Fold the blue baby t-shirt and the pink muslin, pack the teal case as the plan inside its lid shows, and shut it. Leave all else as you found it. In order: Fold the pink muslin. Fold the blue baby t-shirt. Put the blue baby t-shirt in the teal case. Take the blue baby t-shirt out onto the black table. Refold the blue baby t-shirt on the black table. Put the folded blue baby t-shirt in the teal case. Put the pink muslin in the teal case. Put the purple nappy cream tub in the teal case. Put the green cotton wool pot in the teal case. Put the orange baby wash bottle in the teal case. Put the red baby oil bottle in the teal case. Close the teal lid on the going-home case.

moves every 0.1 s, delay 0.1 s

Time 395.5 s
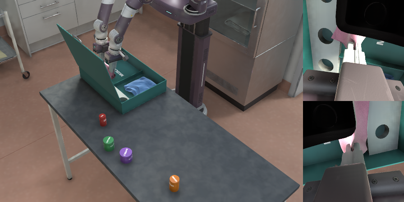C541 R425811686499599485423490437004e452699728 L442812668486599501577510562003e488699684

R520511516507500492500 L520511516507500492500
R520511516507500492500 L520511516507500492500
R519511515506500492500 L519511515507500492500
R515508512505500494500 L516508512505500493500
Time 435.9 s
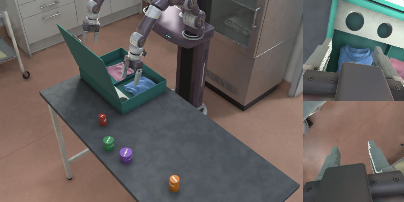C541 R399798727478597494406477476060e456697760 L467795623479596479429500570087e519698676

Re503506502 Le502506502
Re503506502 Le502507502
Re503506502 Le502507502
Re503506502 Le502507502
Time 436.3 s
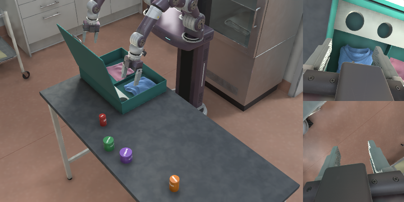C541 R399798727478597494406477476060e458699761 L467795623479596479429500570087e520700677

Re503506502 Le502507502
Re503507502 Le502507502
Re502507502 Le502507502
Re502507502 Le502507502
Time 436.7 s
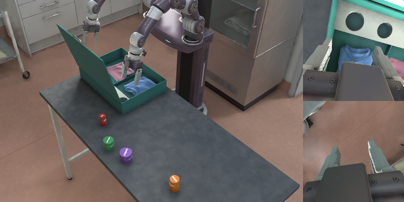C541 R399798727478597494406477476060e459702762 L467795623479596479429500570087e521703678

Re502507502 L501500501e502507502
Re502507502 Le502507502
Re502507501 Le502507502
Re502507501 Le502507502
